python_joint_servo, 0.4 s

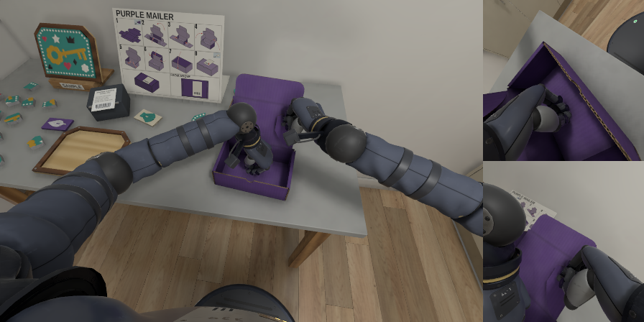R joints 57 38 -74 111 12 -48 74, 585 -20 160, 37 37 -85, 85 24 47, 0, tips 21 44 80, 18 44 123, 6 44 75, -10 40 66, -22 39 60. L joints 50 22 -63 89 58 -81 -42, 511 63 13, 15 36 -92, 5 93 37, 0, tips 14 -43 125, 23 -46 122, 6 -46 123, -10 -41 57, -21 -40 52. Torso joints 700. Base. Camera 119 13 602, 58 11 -81, 19 -98 0
right.servo_j([1.002, 0.657, -1.289, 1.941, 0.208, -0.846, 1.290])
right.gripper.move(0.000)
right.move_thumb(0.021, 0.044, 0.080)
right.move_index(0.018, 0.044, 0.123)
right.move_middle(0.006, 0.044, 0.075)
right.move_ring(-0.010, 0.040, 0.066)
right.move_little(-0.022, 0.039, 0.060)
left.servo_j([0.871, 0.387, -1.094, 1.553, 1.006, -1.422, -0.726])
left.gripper.move(0.000)
left.move_thumb(0.014, -0.043, 0.125)
left.move_index(0.023, -0.046, 0.122)
left.move_middle(0.006, -0.046, 0.123)
left.move_ring(-0.010, -0.041, 0.057)
left.move_little(-0.021, -0.040, 0.052)
torso.move(0.700)
base.move(0.000, 0.000, 0.000)

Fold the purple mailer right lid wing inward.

right.servo_j([0.988, 0.635, -1.290, 1.910, 0.151, -0.830, 1.286])
right.move_thumb(0.022, 0.045, 0.081)
right.move_index(0.017, 0.051, 0.126)
right.move_middle(0.006, 0.043, 0.075)
left.servo_j([0.862, 0.390, -1.096, 1.541, 1.008, -1.413, -0.735])
left.move_thumb(0.019, -0.078, 0.105)
left.move_index(0.020, -0.038, 0.118)
left.move_middle(0.004, -0.034, 0.115)
left.move_ring(-0.011, -0.042, 0.056)
left.move_little(-0.021, -0.041, 0.051)
